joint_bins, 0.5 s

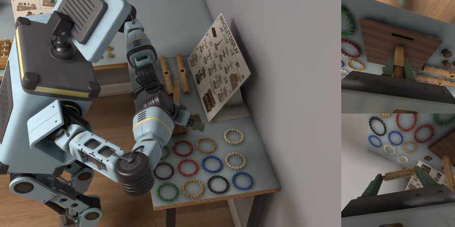R joints 148 61 -116 134 -115 66 -140, 493 -244 235, 63 7 -77, -51 79 -34, 89. L joints 113 18 -100 110 -112 80 -91, 456 18 76, 26 -3 -96, 11 99 0, 21. Torso joints 417. Base. Camera 92 -1253 1481, 21 64 -74, 96 -29 1

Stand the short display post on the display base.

128 128 128 128 128 128 128 186 128 128 128 128 128 128 128 93 128 128 128 128
